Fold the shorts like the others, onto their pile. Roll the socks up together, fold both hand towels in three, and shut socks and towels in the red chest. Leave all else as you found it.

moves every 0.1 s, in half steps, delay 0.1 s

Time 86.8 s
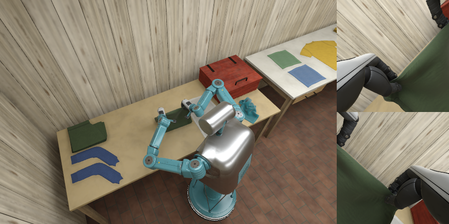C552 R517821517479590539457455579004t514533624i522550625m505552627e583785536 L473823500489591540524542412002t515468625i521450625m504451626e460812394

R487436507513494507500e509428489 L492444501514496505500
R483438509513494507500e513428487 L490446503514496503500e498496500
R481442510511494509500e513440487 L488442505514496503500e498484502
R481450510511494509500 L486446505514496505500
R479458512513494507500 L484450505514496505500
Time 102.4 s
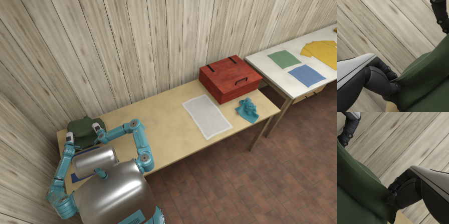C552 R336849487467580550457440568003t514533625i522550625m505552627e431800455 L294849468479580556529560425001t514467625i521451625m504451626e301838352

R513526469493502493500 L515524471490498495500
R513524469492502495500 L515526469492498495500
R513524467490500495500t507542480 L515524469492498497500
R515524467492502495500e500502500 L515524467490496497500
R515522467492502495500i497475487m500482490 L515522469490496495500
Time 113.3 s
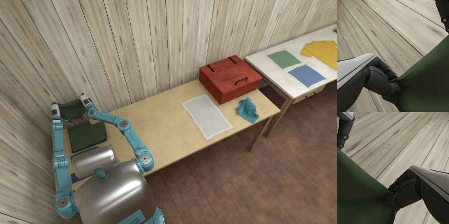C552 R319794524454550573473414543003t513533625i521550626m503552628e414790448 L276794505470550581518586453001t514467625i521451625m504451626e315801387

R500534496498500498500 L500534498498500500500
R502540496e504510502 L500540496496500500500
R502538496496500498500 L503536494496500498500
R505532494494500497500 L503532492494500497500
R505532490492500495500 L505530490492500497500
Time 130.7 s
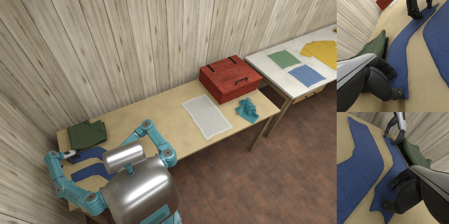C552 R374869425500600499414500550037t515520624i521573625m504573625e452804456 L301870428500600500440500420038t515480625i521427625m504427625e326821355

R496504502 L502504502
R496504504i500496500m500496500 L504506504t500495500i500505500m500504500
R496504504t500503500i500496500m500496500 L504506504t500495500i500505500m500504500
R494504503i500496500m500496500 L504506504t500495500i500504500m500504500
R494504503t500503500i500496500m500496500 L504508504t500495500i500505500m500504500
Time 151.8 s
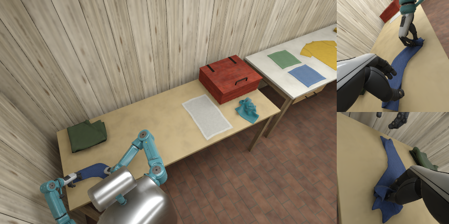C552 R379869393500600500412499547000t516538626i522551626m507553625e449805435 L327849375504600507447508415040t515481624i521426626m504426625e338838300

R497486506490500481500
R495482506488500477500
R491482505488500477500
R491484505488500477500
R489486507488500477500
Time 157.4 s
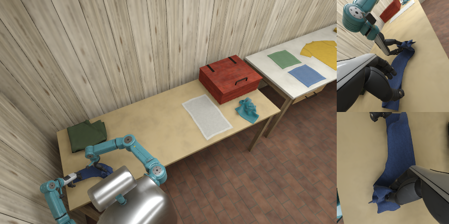C552 R367861401564570468438571532000t515538626i522551626m507553625e424798422 L327849375504600507447508415040t515481624i521426626m504426625e338838300

R481516510493498485500
R485514509495498490500
R491508505496500496500
R498504502
R500500500500500500500
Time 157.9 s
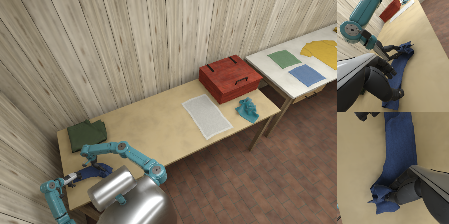C552 R364864402570562465445579527000t515538626i522551626m507553625e414802411 L327849375504600507447508415040t515481624i521426626m504426625e338838300

hold
R498500500
hold
hold
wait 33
R498500502502500504500t505537481i497477488m498489494
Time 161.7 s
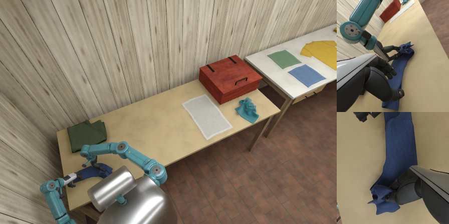C552 R363864402570562465445579527000t515538625i522551626m507553625e414802411 L327849375504600507447508415040t515481624i521426626m504426625e338838300

R496498504505500509500t502514493i499496497m498503498
R494496503505498510500t500487499i500519500m498520500
R494496503505498510500t500476499i499524500m498524500
R494496503505500510500t500472500i499524499m499521500
R492496503505500512500t500485500i500514499m499510500
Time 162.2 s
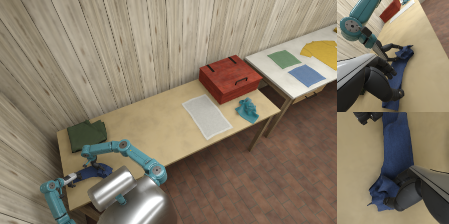C552 R362863403566568468438573530035t515523624i521571626m504574625e417801414 L327849375504600507447508415040t515481624i521426626m504426625e338838300

R494496503505500512500t500496500i500506500m500503500
R494496503507498511500i500501500
R493496505507498511500
R494498503505500510500e511488513
R494498503505500510500
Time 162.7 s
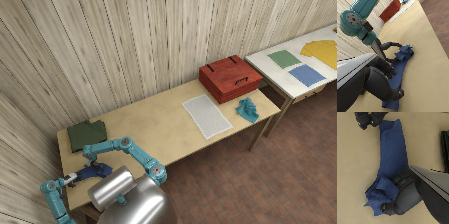C552 R360863405558577473431564533050t515514624i521579625m504580625e420799418 L327849375504600507447508415040t515481624i521426626m504426625e338838300

R494496503505498512500
R494488503507498515500
R498482504507500517500
R500474502508500519500
R500468500510498523500
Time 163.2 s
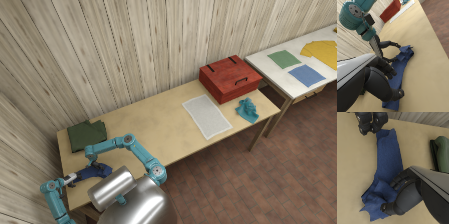C552 R358860406547585478423552536050t515514624i521579625m504580625e424796422 L327849375504600507447508415040t515481624i521426626m504426625e338839300

R500466498512498525500
R504468498512498525500
R510468497510498523500
R515468493510496523500
R519468490510496525500
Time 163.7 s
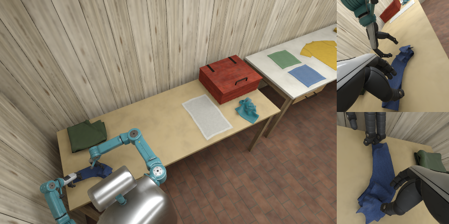C552 R359852405527596489413530539050t515514624i521579625m504580625e434791429 L327849375504600507447508415040t515481624i521426626m504426625e338839300

R525468486510498525500e542480522
R527472486508498521500
R523478486507498517500
R513488493503498508500
R504496498
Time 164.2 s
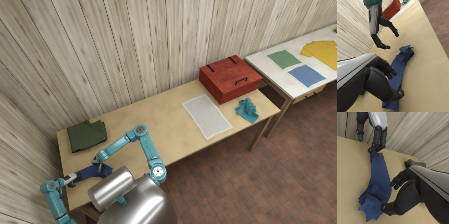C552 R364844402508600497408509538050t515514624i521579625m504580625e444787434 L327849375504600507447508415040t515481624i521426626m504426625e338839300

hold
hold
R498500498 L500500498
R497500494 L499500492500498500500 B501500497
R495500490500498500500 L497500486 B502500494
R493500485500496500500 L496500480500496500500 B503500491
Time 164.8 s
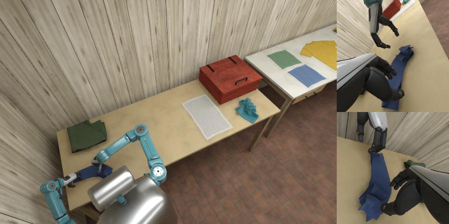C552 R364844402508600497408509538050t515514624i521579625m504580625e444787434 L327849375504600507447508415040t515481624i521426626m504426625e338839300

R490500481500494500500 L496500474500496500500 B504500488
R488500475500494500500 L495500467500494500500 B505500486
R487500471500494500500 L493500463500492500500 B506500484
R485500469500492500500 L492500459500492500500 B507500481
R483500466500492500500 L492500455500492500500 B507500480
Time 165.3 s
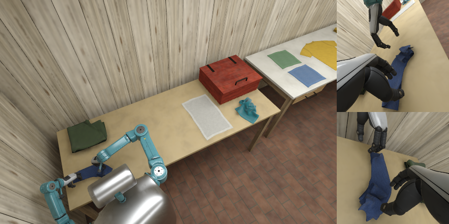C552 R364844402508600497408509538050t515514624i521579625m504580625e444787434 L327849375504600507448508415040t515481624i521426626m504426625e336842300

R483502464500492500500e471496485 L492502453498492500500 B507500479
R483500460500490500500e475494488 L492502451498492498500 B508500478
R483500460500490500500e475496488 L490500449500492500500 B508500478
R481500462500492500500 L490500451500490500500 B508500478
R483500462500492500500 L492500451500490500500 B508500478
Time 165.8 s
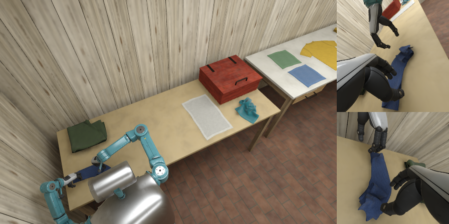C552 R364845402508600497408509538050t515514624i521579625m504580625e444786434 L327849375504600507447508415040t515481624i521426626m504426625e332845301

R483500464500492500500 L492500453500492500500 B507500479
R485500469500492500500 L492500457498494500500 B506500481
R487500471500492500500 L493500461498494500500 B506500483
R488500473500492500500 L495500467500494500500 B506500485
R490500479 L494500473500494500500 B505500487
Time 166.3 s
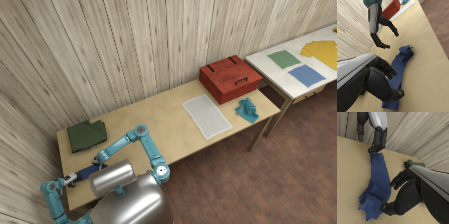C552 R364844402509600497408509538050t515514624i521579625m504580625e445787434 L327849375504600506447508416040t515481624i521426626m504426625e329847302

R492500481498496500500 L496500478 B503500490
R495500488 L497500484500498500500 B502500493
R497500492500498500500 L499500490500498500500 B502500496
hold
hold
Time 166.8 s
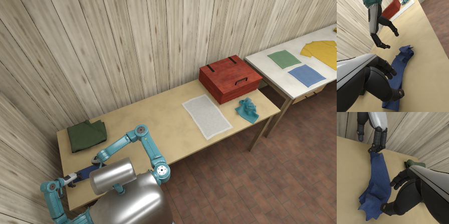C552 R364844402509600497408509538050t515514624i521579625m504580625e445787434 L327849375504600507447508416040t515481624i521426626m504426625e328848302

hold
hold
hold
R500504500498500498500 L493500509500506500500t500503500i500497500m500496500e484486503
R500510498498502496500 L484500521498514502500t500509500i500491500m500491500e469470505
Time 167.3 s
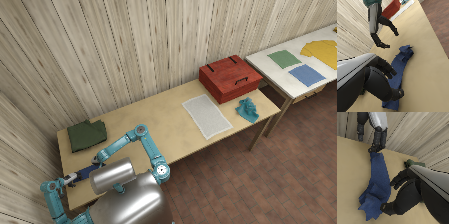C552 R364844402509600497408509538050t515514624i521579625m504580625e445787434 L327849375504600506447508416040t515481624i521426626m504426625e328848302

R498516498497502494500 L475502530498520502500t500508500e463460515
R498518498497502492500 L473504534498522504500e466460525
R498518496497504492500 L473506534498524504500e475468536
R498518496497504492500 L475506534498524504500e484472545
R500518498495502491500 L477508532498526502500e484470543
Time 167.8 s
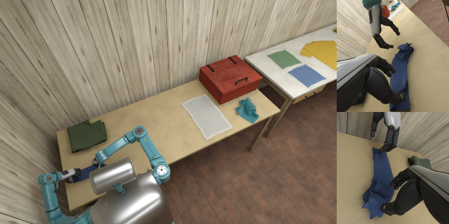C552 R364849401515599493410517540050t515514624i521579625m504580625e442789433 L320850384503600503431504428057t515489624i521417626m504417625e320839308

R500518498495502491500 L479510532498526502500e483466539
R498518496497504492500 L481514530498524504500e488470539
R498518496497504492500 L483516529498524504500
R500518498495502491500 L486524527498522504500
R500518498495502491500 L488532527500522502500
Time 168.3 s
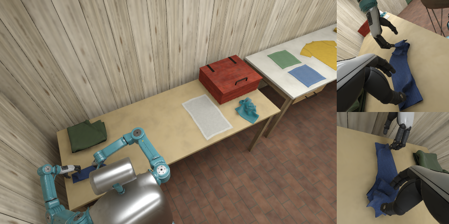C552 R364853400523597489413525541050t515514624i521579625m504580625e439791431 L315854392501600500416501446057t515489624i521417626m504417625e317831320

R498516498497502492500 L488536521500518502500
R498512498499502494500 L491536515500514502500
L495522508
L500508504
R500500500 L500500500500500500500
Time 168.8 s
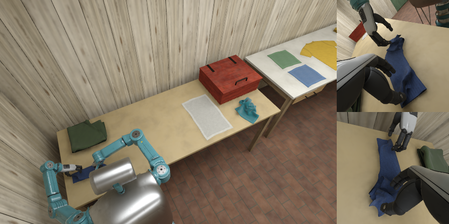C552 R364856400528595486415531542050t515514624i521579625m504580625e437793429 L313862396500600500410500457057t515489624i521417626m504417625e319829327

hold
L500500500
L500506500
L500514500
L500518500
L500518498
L500516498
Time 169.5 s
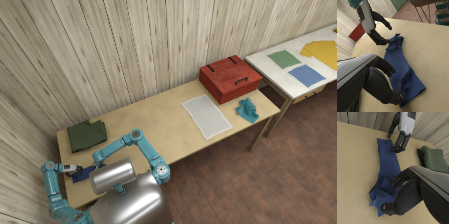C552 R364857400528595486415531542050t515514624i521579625m504580625e437793429 L313864396500600500410500457057t515489624i521417626m504417625e319830327

L498514500
L500510500
L500504500
L500500500
hold
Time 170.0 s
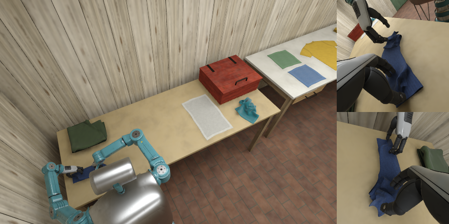C552 R364856400528595486415531542050t515514624i521579625m504580625e437793429 L313867396500600500410500457057t515489624i521417626m504417625e320831327

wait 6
L502504500
L502506500
L500506500
L500506498
L500506498
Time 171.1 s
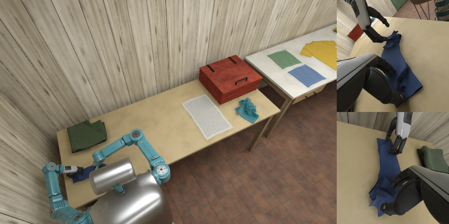C552 R364856400528595486415531542050t515514624i521579625m504580625e437793429 L313868396500600500410500457057t515489624i521417626m504417625e320831327

L500506500
L500506500
L500506500
L500506500
hold
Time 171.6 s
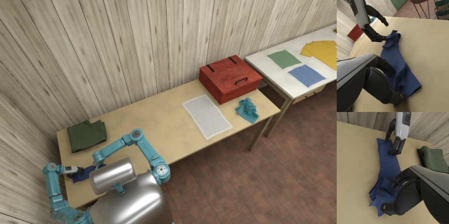C552 R364856400528595486415531542050t515514624i521579625m504580625e437793429 L313869396500600500410500457057t515489624i521417626m504417625e320831327

hold
L502504500500500500500t500494500i500505500m500505500
L504504502
L506504505t500494500i500505500m500505500
L508504505t500496500i500505500m500505500
L508506505t500496500i500505500m500505500
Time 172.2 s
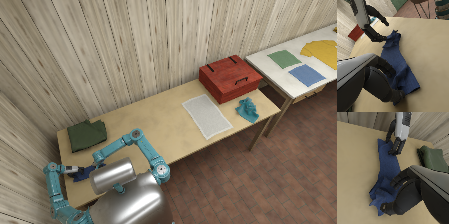C552 R364856400528595486415531542050t515514624i521579625m504580625e437793429 L314870396501600500410501457046t515483624i521422626m504422625e320832327

L508506503t500496500i500505500m500504500
L508504503t500496500i500505500m500504501
L508506505t500496500i500505500m500504501
L508506505t500496500i500505500m500504500
L508506505t500496500i500505500m500505500
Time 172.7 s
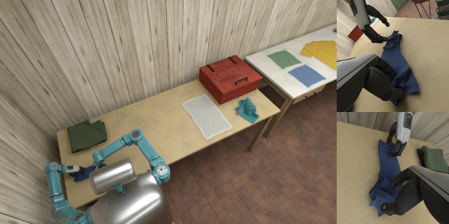C552 R364856400528595486415531542050t515514624i521579625m504580625e437793429 L316870397501600500410501457032t515478624i521431625m504431625e321832327

L508506505t500496500i500505500m500504500
L510504503t500495500i500504500m500504501
L508506503t500495500i500504500m500504501
L508506505t500495500i500504501m500504501
L508504503t500495500i500503501m500504501
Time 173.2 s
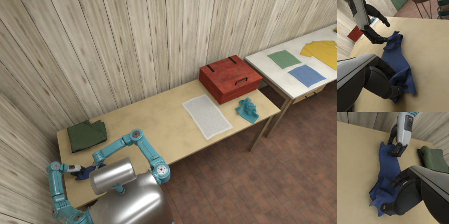C552 R364856400528595486415531542050t515514624i521579625m504580625e437793429 L319870398500600500410500457018t515472625i521439625m504439625e322833327

Lt500494499i500504500m500504500
L502506500t500494500i500505500m500505500
L500506500t500494500i500505500m500505500
Lt500494500i500505500m500505500
Lt500492499i500506499m500505500
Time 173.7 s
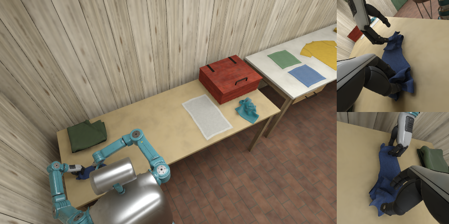C552 R364856400528595486415531542050t515514624i521579625m504580625e437793429 L319869399500600500410500457006t516467625i521445626m504446625e322833328

Lt500496499i500507499m500505500
Li500502500m500506500
Lt501482494i499510496m500505497
Lt503467487i498519491m500509494
Lt505456478i497526486m501513492
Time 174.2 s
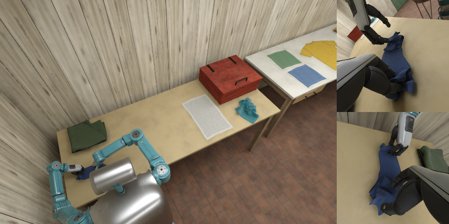C552 R364856400528595486415531542050t515514624i521579625m504580625e437793429 L319869399500600500410500457002t515466625i522449626m504450626e322833328

R500504500
R500514500 Lm502513492
R500522500 Li498527485
R500522500
R500522500
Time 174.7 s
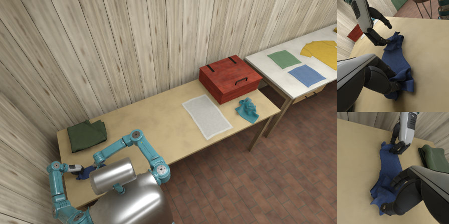C552 R364860400528595486415531542050t515514624i521579625m504580625e437795429 L319869399500600500410500457001t515465625i521448626m505449626e322833328

R500524500500502500500
R502522498
R509518495
R517514491
R521508488
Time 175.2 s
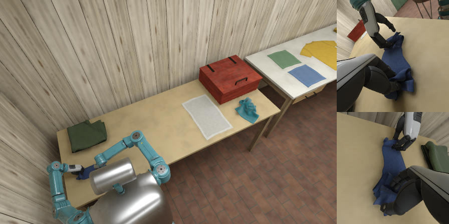C552 R366865399528595486415531543050t515514624i521579625m504580625e437798429 L319869399500600500410500457001t515465625i521448626m505449626e322833328

R523502488
R525500486m500499500e511492507
R525500486
R525500486
R525500486500500500500
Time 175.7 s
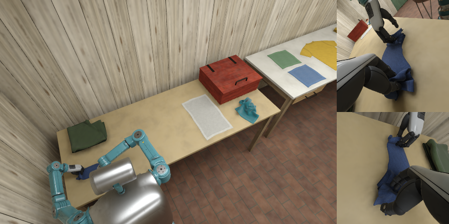C552 R372865395527595486415531543050t515514624i521579625m504579625e440797431 L319869399500600500410500457001t515465625i521448626m505449626e322833328

R526502484
R526502484500500502500
R525504486502500502500
R521504490
R510502495
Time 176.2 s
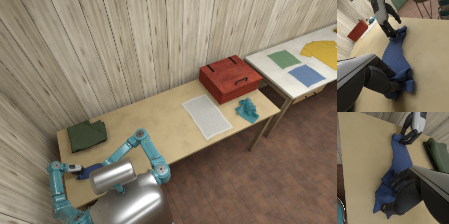C552 R379866391526596487414529543050t515514624i521579625m504579625e443798433 L319869399500600500410500457001t515465625i521448626m505449626e322833328

hold
R500500500
hold
Rm499500500
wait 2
R500500500500500502500
hold
Rm501500500
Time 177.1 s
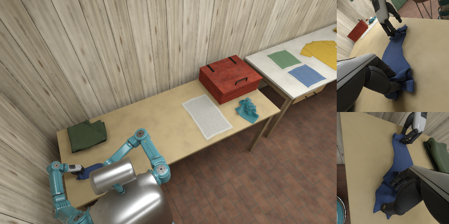C552 R380866391525596487414528543050t515514624i521579625m503579625e444798433 L319869399500600500410500457001t515465625i521448626m505449626e322833328

hold
R502502500
R510504495
R519504490
R523504486500498502500
R525504486
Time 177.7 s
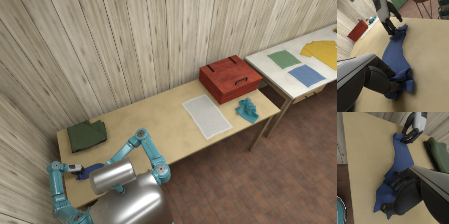C552 R382866389525596487414528543050t515514624i521579625m504579625e445799434 L319869399500600500410500457001t515465625i521448626m505449626e322833328

R525504488502500502500e508496505
R523502488502500504500
R523502486502500504500
R525502486502500502500
R523502486502500502500
